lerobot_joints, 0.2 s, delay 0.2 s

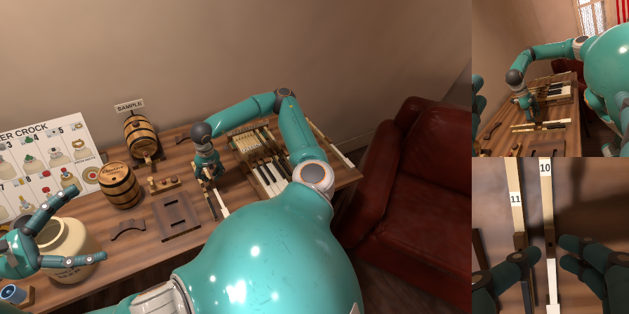R joints 110 60 -74 119 -85 90 9, 423 -118 68, -2 -6 -100, -27 -96 6, 17, tips 0 -18 146, 12 16 147, -12 17 146. L joints 53 53 52 118 -33 96 -119, 279 273 393, -8 -99 -7, -93 10 -35, 126, tips 0 75 145, 12 -74 147, -12 -74 147. Torso joints 386. Base. Camera -116 203 893, 51 -42 -75, -64 -77 0
{"right_j1.pos": 109.7, "right_j2.pos": 60.1, "right_j3.pos": -74.4, "right_j4.pos": 119.2, "right_j5.pos": -85.3, "right_j6.pos": 90.2, "right_j7.pos": 9.1, "right_grip.pos": 14, "right_thumb_x.pos": 0.0, "right_thumb_y.pos": -17.8, "right_thumb_z.pos": 145.5, "right_index_x.pos": 11.5, "right_index_y.pos": 16.5, "right_index_z.pos": 146.6, "right_middle_x.pos": -11.5, "right_middle_y.pos": 16.5, "right_middle_z.pos": 146.2, "left_j1.pos": 53.0, "left_j2.pos": 52.7, "left_j3.pos": 51.9, "left_j4.pos": 117.7, "left_j5.pos": -33.3, "left_j6.pos": 95.5, "left_j7.pos": -119.4, "left_grip.pos": 100, "left_thumb_x.pos": 0.0, "left_thumb_y.pos": 75.1, "left_thumb_z.pos": 145.4, "left_index_x.pos": 11.5, "left_index_y.pos": -74.1, "left_index_z.pos": 146.5, "left_middle_x.pos": -11.5, "left_middle_y.pos": -74.1, "left_middle_z.pos": 146.5, "t1.pos": 386.3, "forward.pos": 0.0, "left.pos": 0.0, "turn_left.pos": 0.0}

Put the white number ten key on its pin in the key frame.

{"right_j1.pos": 107.9, "right_j2.pos": 59.8, "right_j3.pos": -75.3, "right_j4.pos": 119.3, "right_j5.pos": -87.6, "right_j6.pos": 89.0, "right_j7.pos": 9.1, "right_grip.pos": 14, "right_thumb_x.pos": 0.0, "right_thumb_y.pos": -17.2, "right_thumb_z.pos": 145.5, "right_index_x.pos": 11.5, "right_index_y.pos": 16.5, "right_index_z.pos": 146.5, "right_middle_x.pos": -11.5, "right_middle_y.pos": 16.9, "right_middle_z.pos": 146.3, "left_j1.pos": 53.0, "left_j2.pos": 52.6, "left_j3.pos": 51.9, "left_j4.pos": 117.7, "left_j5.pos": -33.3, "left_j6.pos": 95.6, "left_j7.pos": -119.4, "left_grip.pos": 100, "left_thumb_x.pos": 0.0, "left_thumb_y.pos": 75.2, "left_thumb_z.pos": 145.4, "left_index_x.pos": 11.5, "left_index_y.pos": -74.1, "left_index_z.pos": 146.5, "left_middle_x.pos": -11.5, "left_middle_y.pos": -74.1, "left_middle_z.pos": 146.5, "t1.pos": 386.3, "forward.pos": -0.1, "left.pos": -0.1, "turn_left.pos": 0.0}
